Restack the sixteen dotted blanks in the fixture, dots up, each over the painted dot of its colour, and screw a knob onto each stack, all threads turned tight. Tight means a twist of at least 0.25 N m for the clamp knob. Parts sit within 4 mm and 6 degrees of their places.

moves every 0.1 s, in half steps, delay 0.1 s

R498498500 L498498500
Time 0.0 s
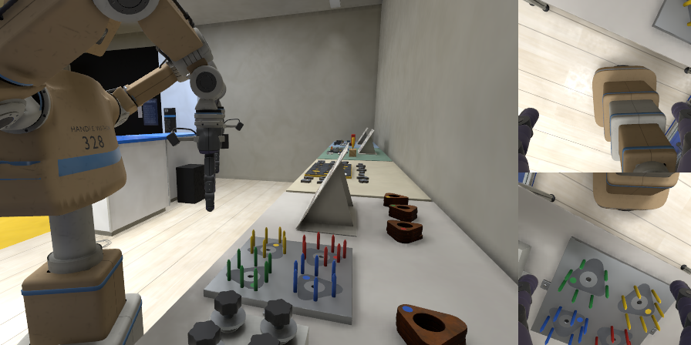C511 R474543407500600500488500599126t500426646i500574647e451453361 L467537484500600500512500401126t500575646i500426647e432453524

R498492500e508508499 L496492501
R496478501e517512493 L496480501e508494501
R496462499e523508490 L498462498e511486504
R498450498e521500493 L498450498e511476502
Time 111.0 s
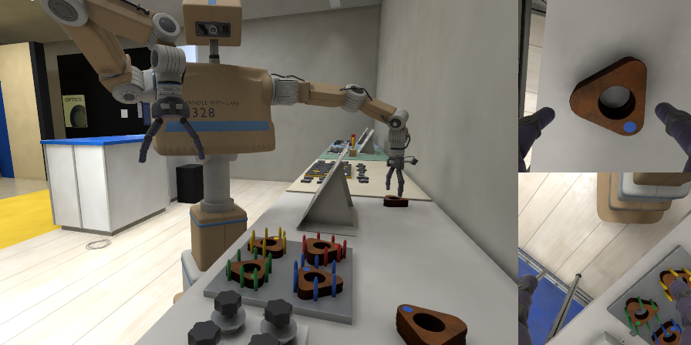C511 R445525439500600500592500539126t500426646i500574647e396435427 L646576557500600500497500400099t500558646i500442647e597479564

hold
hold
L496498500
L496512498
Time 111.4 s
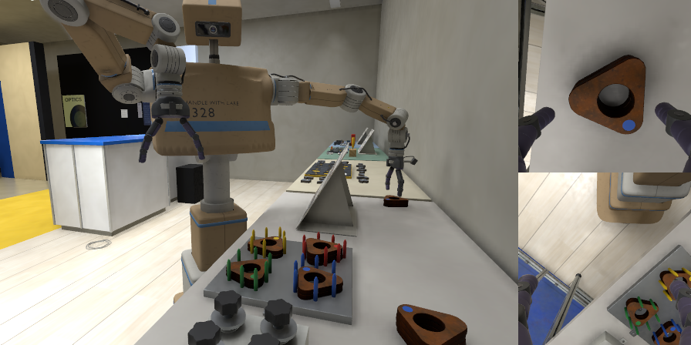C511 R445525439500600500592500539126t500426646i500574647e396435427 L646576557500600500498500400099t500558646i500442647e597479564

L496526498
L496530500
L496526500t500495500i500505500
L496516500t500489500i500511500
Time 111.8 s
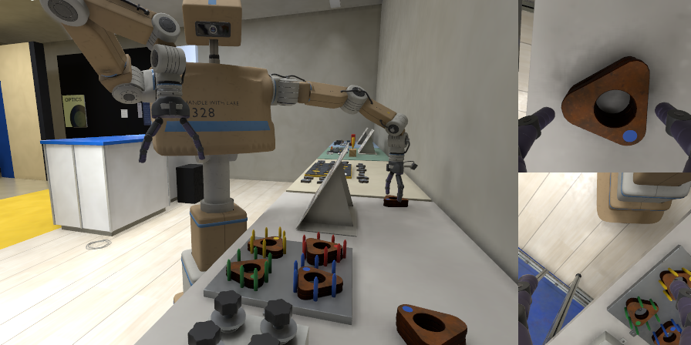C511 R445525439500600500592500539126t500426646i500574647e396435427 L645583557499600500497500400098t500557646i500443647e598481561

L498504502i500511500
L498498502t500492500i500503500
Lt500501500i500506500
Lt500494500i500517500
Lt500486500i500528498
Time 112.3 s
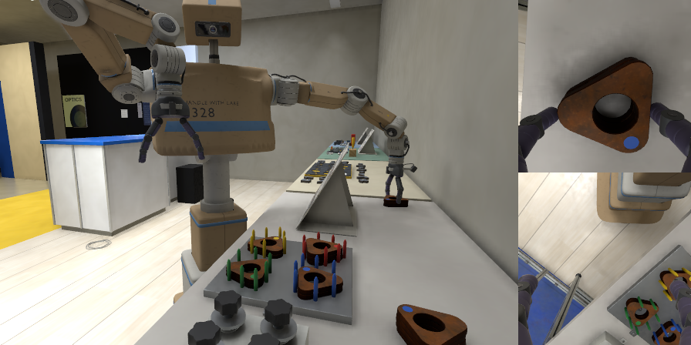C511 R445525439500600500592500539126t500426646i500574647e396435427 L645584557500600500498500400088t500552646i500448646e598482560

L498494498t500483500i500528498
L496478485498504500500t500479499i500530497
L492462469500506500500
L484462437500512500500
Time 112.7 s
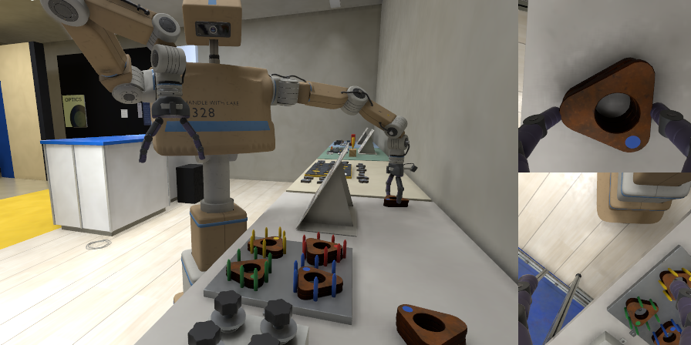C511 R445525439500600500592500539126t500426646i500574647e396435427 L646582555500600499496499400085t500552646i500451647e598480561

L476468404500518500500
L470476385500522500500
L467480375500524500500
L465482375500526500500
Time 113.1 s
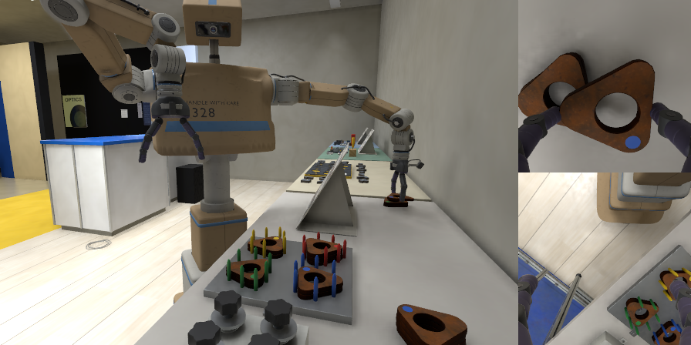C511 R445525439500600500592500539126t500426646i500574647e395435427 L641576535500600500483500401085t500552646i500451647e599478555

L465482377500526502500
L462482384500526502500
L458482382498528500500
L454482385498528500500
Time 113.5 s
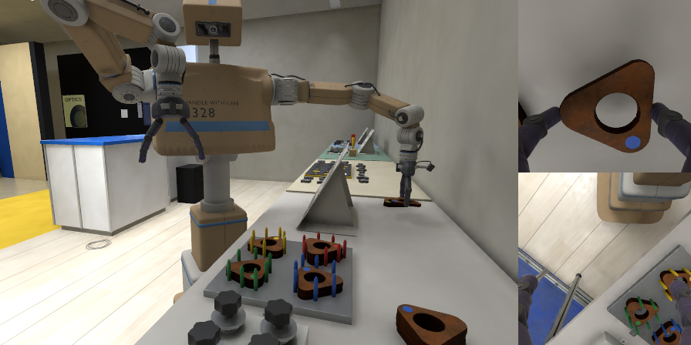C511 R445525439500600500592500539126t500426646i500574647e396435427 L634574509500600500464500407085t500552646i500451647e600477540

L452482383498530500500
L448482385498530500500
L445482388498532500500
L441484394500532500500
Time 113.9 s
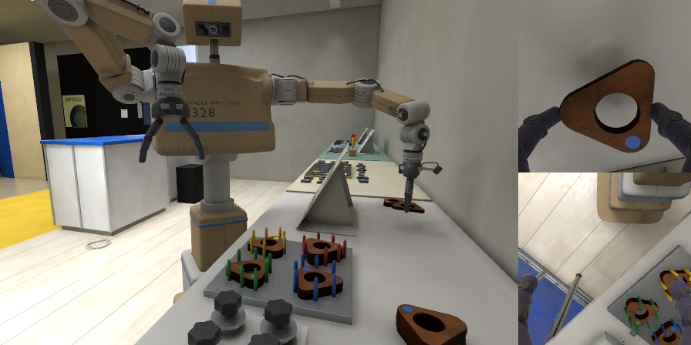C511 R445525439500600500592500539126t500426646i500574647e396435427 L624572484500600500445500417085t500552646i500451647e597477523

L437484393500534500500
L430484399498536500500
L425484404498536500500
L418486411500538500500
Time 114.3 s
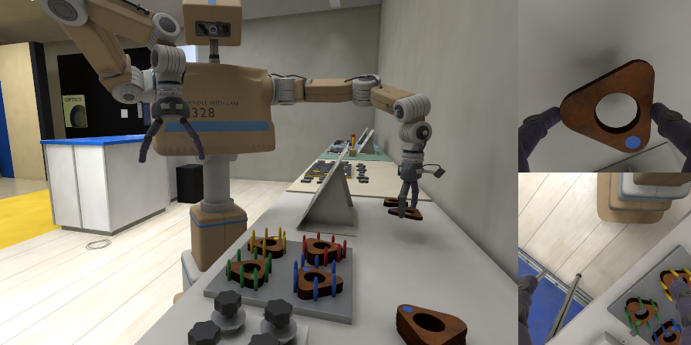C511 R445525439500600500592500539126t500426646i500574647e396435427 L611569461500600500425500434085t500552646i500451647e589476505

L415488419500538500500
L408488426498540500500
L403490434498540500500
L396492445500542500500
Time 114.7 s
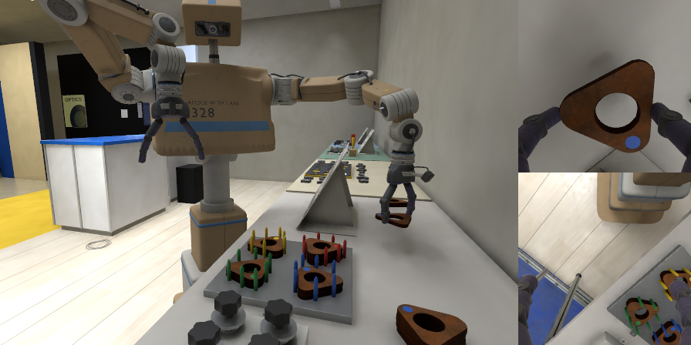C511 R445525439500600500592500539126t500426646i500574647e396435427 L593568444500600500409500458085t500552646i500451647e578476491

L393492454500542502500
L395494469498538502500
L404494480498534500500
L425494491500528500500
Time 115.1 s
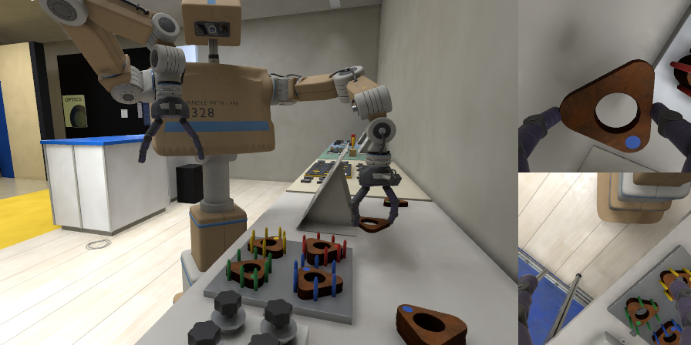C511 R445525439500600500592500539126t500426646i500574647e396435427 L571568435500600500401500486085t500552646i500451647e569474484

L450494498500518502500
L474494501500508502500
hold
hold
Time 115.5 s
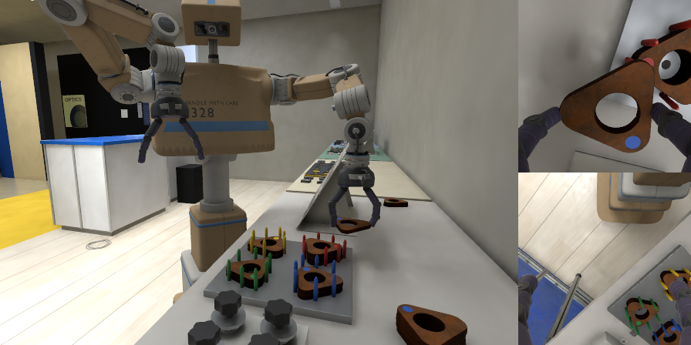C511 R445525439500600500592500539126t500426646i500574647e396435427 L562568433500600500400500497085t500552646i500451647e567474482

L500496504
hold
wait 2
L499496506
hold
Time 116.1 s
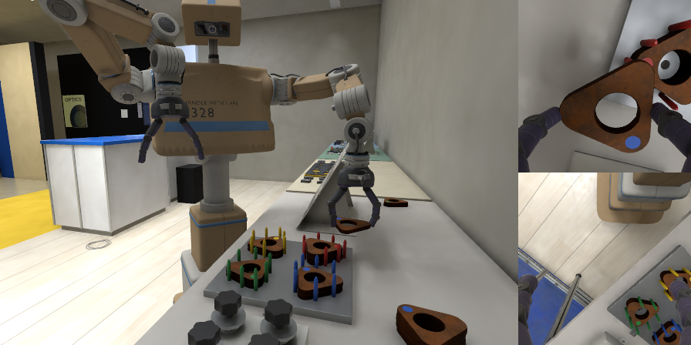C511 R445525439500600500592500539126t500426646i500574647e396435427 L562568433499600500400499497085t500552646i500451647e567474483

hold
L500494504
hold
B502498497
B509491489
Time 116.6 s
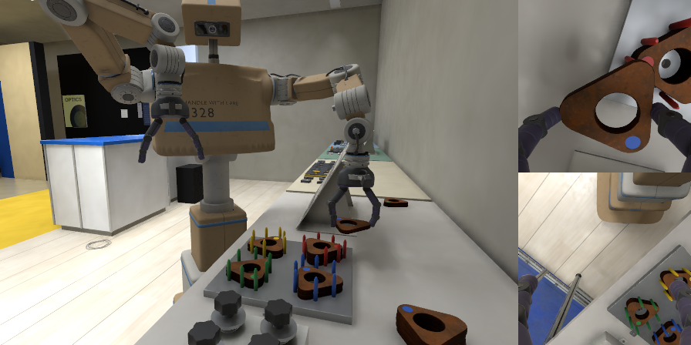C511 R445525439500600500592500539126t500426646i500574647e395435427 L562568434499600500400499497085t500552646i500451647e567474482

B518481479
B526473470
B532467463
B533466461
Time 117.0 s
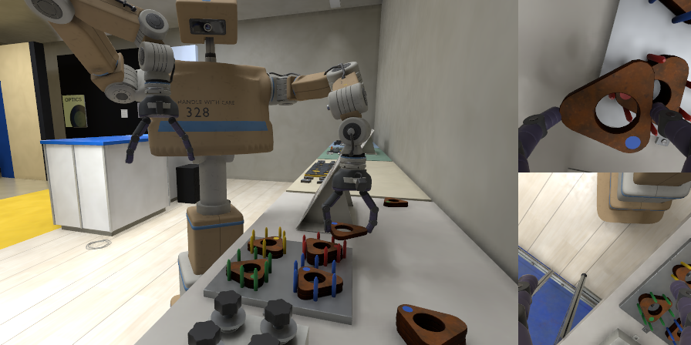C511 R435525429500600500594500533126t500426646i500574647e381435419 L551568416499600500400499504085t500552646i500451647e557474460

B530469464
B525474470
B517482480
hold
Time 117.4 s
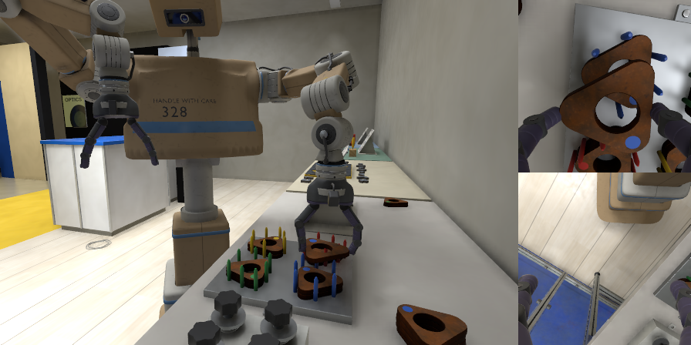C511 R418525416500600500597500524126t500426646i500574647e368434413 L533568392500600500401500514085t500552646i500451647e547474439

hold
hold
hold
R496500496
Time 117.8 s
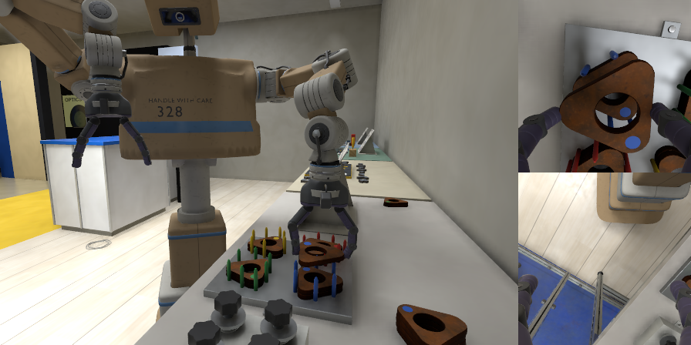C511 R418525417500600500597500523126t500426646i500574647e367435412 L532568391499600500401499514085t500552646i500451647e546474438

hold
hold
hold
hold
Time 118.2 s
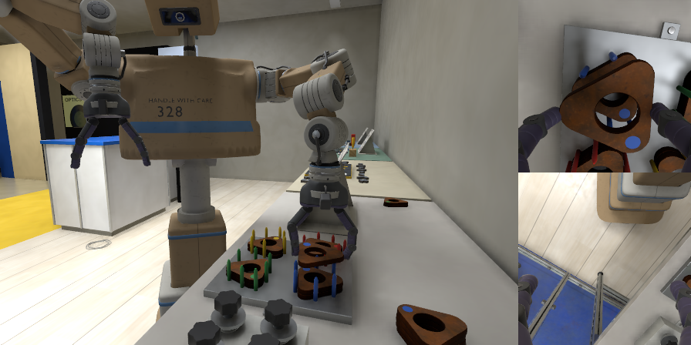C511 R417525416500600500597500523126t500426646i500574647e367435412 L532568390499600500401499514085t500552646i500451647e546474438

hold
L498496502
L498510502
L498524500
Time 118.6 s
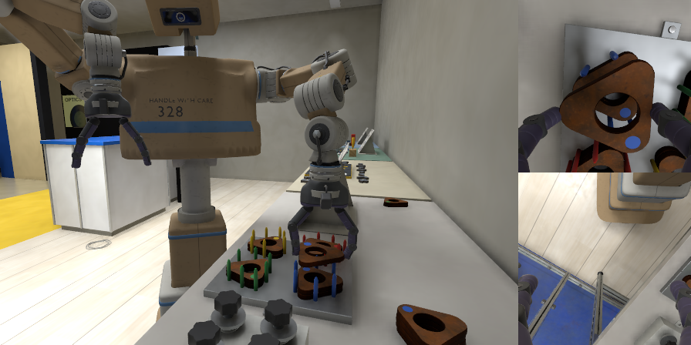C511 R418525416500600500597500523126t500426646i500574647e367435412 L532568390499600500401499514085t500552646i500451647e545475438

L498532502
L500532504
L500530504
L500528504t500484499i500522498
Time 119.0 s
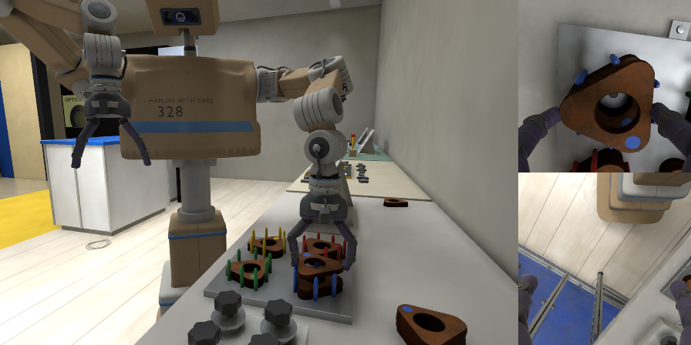C511 R418525416500600500597500523126t500426646i500574647e367435412 L532576390499600500401499514085t500552646i500451647e543480437

L500520506t500495500i500508500
L500506504t500501500i500499500
L500498504t500503500i500497500
Lt500504500i500495500
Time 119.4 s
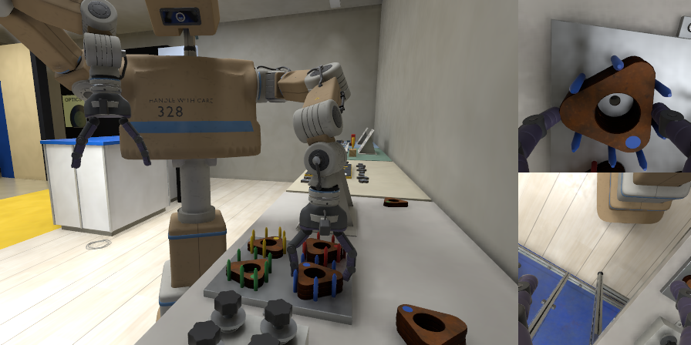C511 R418525416500600500597500523126t500426646i500574647e367435412 L532579390499600500401499514089t500554646i500449647e542482437

Lt500506500i500492500
Lt500504500i500494500
Lt500501500
L498494504
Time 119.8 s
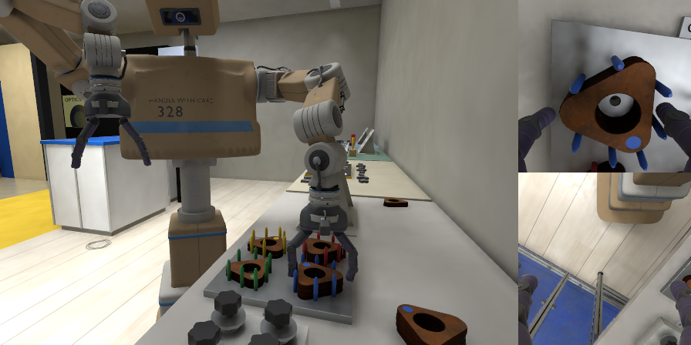C511 R418525416500600500597500523126t500426646i500574647e367435412 L532580390499600500401499514100t500559646i500442647e542482437

L498474504
L500452504
L500446504500500498500
L500454504
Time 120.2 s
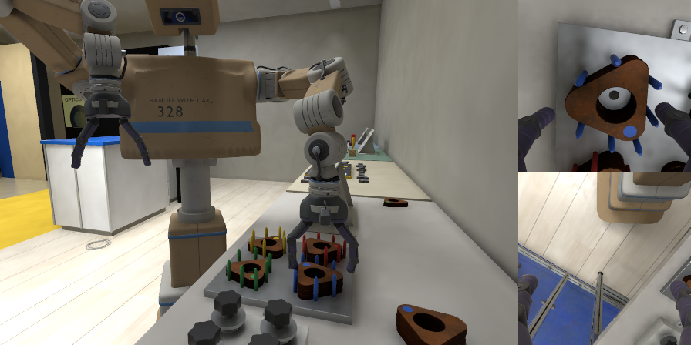C511 R418525416500600500597500523126t500426646i500574647e367435412 L532572390500600500401500514099t500558646i500442647e544477437

L500472504
L498488504
hold
hold
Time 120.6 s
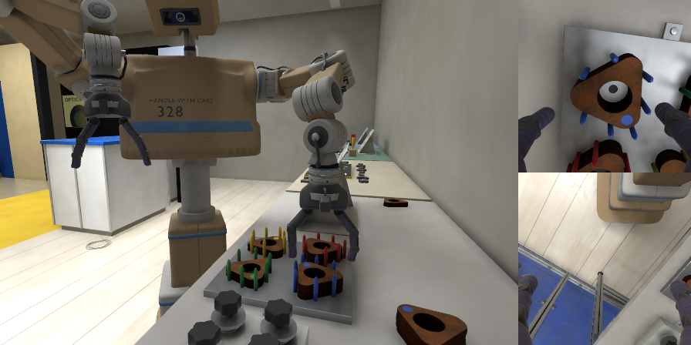C511 R418525416500600500597500523126t500426646i500574647e367435412 L532569390500600500401500514099t500558646i500442647e545475437

B499501501
B494506507
B485515517
B475524528
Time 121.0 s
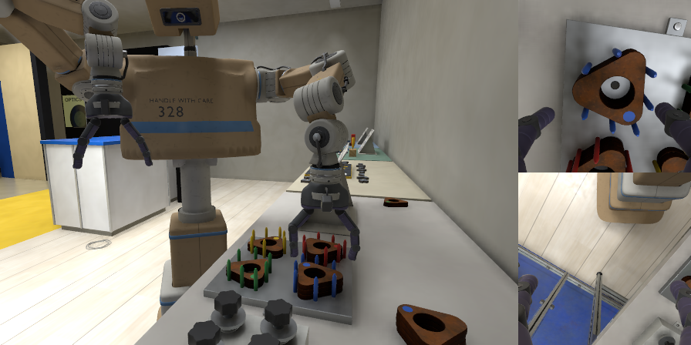C511 R420525417500600501597500525126t500426646i500574647e371435414 L535569394501600501401501512099t500558646i500442647e548475443

B467531537
B464533540
B466532538
B471528533
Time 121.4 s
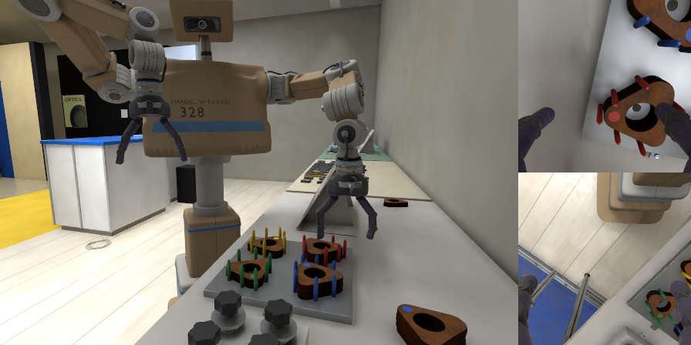C511 R440525434500600500593501536126t500426646i500574647e390435423 L556569424500600500400500501099t500558646i500442647e563475472

B480519523
B490509511
hold
hold
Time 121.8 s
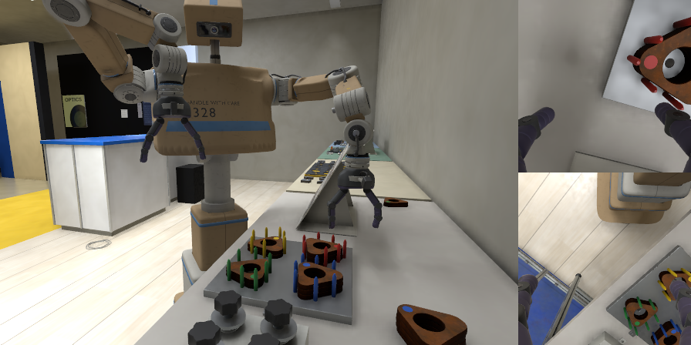C511 R445525439500600500592500540126t500426646i500574647e396435427 L562569434500600500400500497099t500558646i500442647e566475482

hold
hold
hold
hold
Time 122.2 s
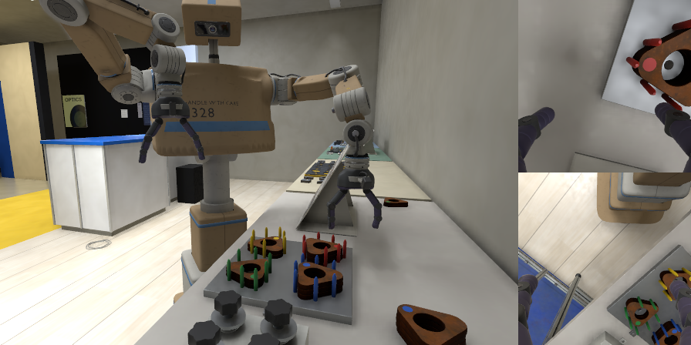C511 R445525439500600500592500540126t500426646i500574647e396435427 L562569434500600500400500497099t500558646i500442647e567475483

hold
hold
hold
hold
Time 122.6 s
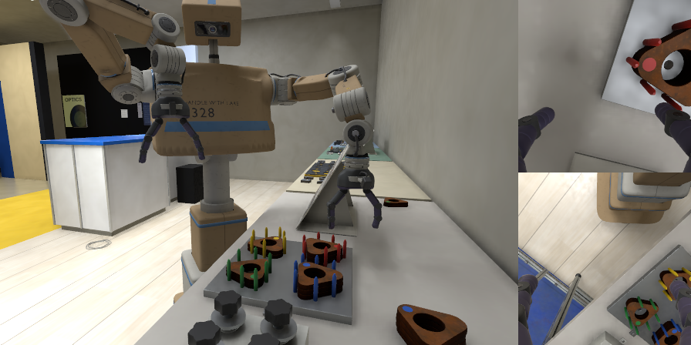C511 R445525439500600500592500540126t500426646i500574647e396435427 L562569433500600500400500497099t500558646i500442647e567475482

L517482506500492500500
L541470509500484500500
L573478515500472500500
L595492526500462500500
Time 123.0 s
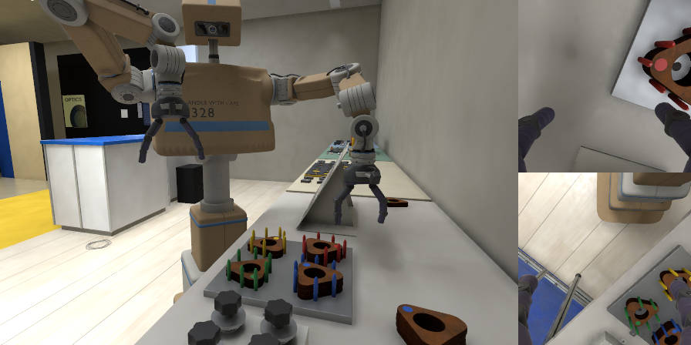C511 R445525439500600500592500540126t500426646i500574647e396435427 L571565435500600500401500485099t500558646i500442647e570473485

L604500539500458500500
L603502549500456500500
L599502561500456500500
L596502570500456498500
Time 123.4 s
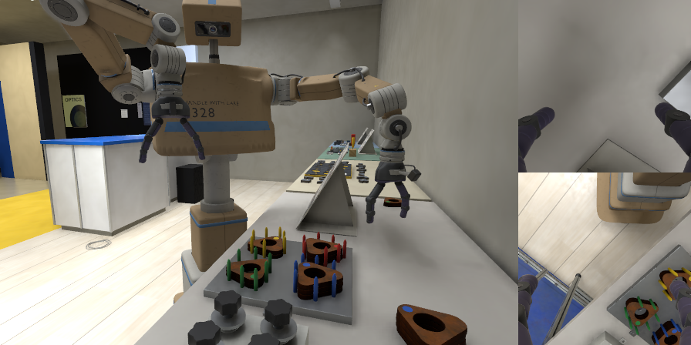C511 R445525439500600500592500540126t500426646i500574647e396435427 L593566444499600500411500455099t500558646i500442647e579475492

L587502579500458498500
L578504584500460498500
L573506592500462500500
L568506597500462500500
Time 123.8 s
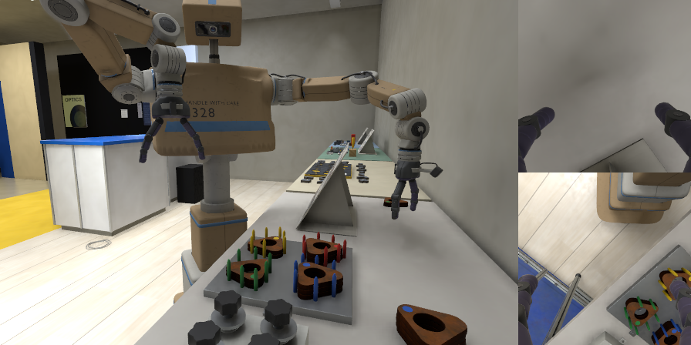C511 R445525439500600500592500540126t500426646i500574647e396435427 L611568461500600500428500431099t500558646i500442647e590475506

L560506602500464500500
L555508606500464498500
L551508607500466498500
L548508613500468500500
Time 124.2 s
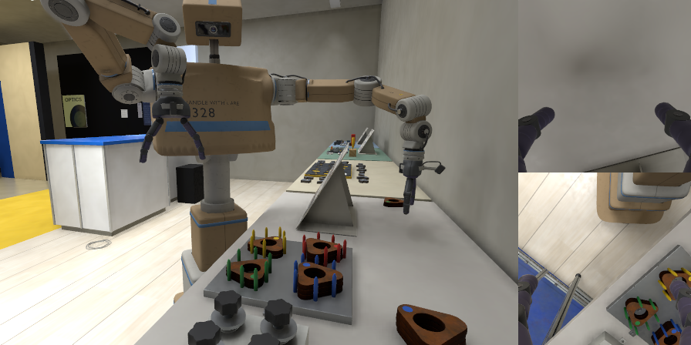C511 R445525439500600500592500540126t500426646i500574647e396435427 L624570483500600500449500414099t500558646i500442647e598476525

L544508614500468500500
L540510614500470500500
L538510616500470500500
L535510619502470500500
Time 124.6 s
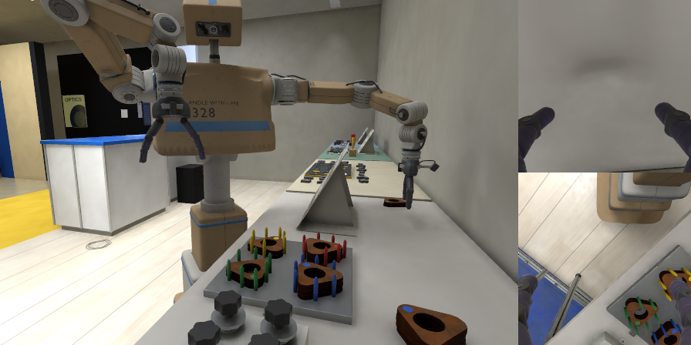C511 R445525439500600500592500539126t500426646i500574647e396435427 L634573507500600500469499405099t500558646i500442647e600478542

L531508619502472498500
L529508623500474498500
L527510622500474500500
L525510620500474500500
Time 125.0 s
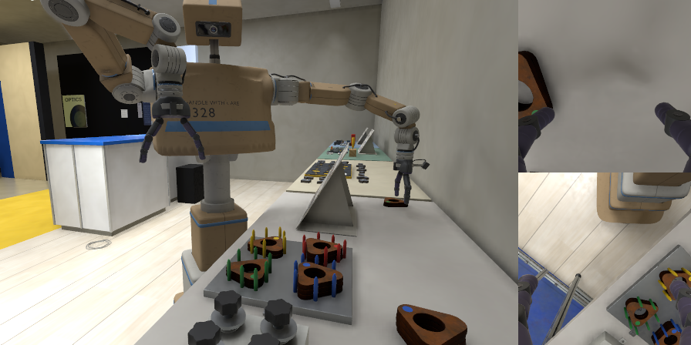C511 R445525439500600500592500539126t500426646i500574647e396435427 L641576533499600500489500401099t500558646i500442647e599479556

L522508614500476498500
L517506603500480498500
L510502578500486500500
L505500553502490500500
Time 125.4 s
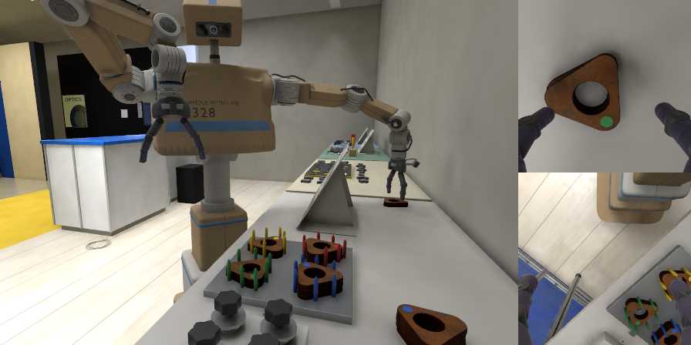C511 R445525439500600500592500539126t500426646i500574647e396435427 L645578554500600500504500400099t500558646i500442647e598480563

L502498529
L499498510500498498500
hold
hold
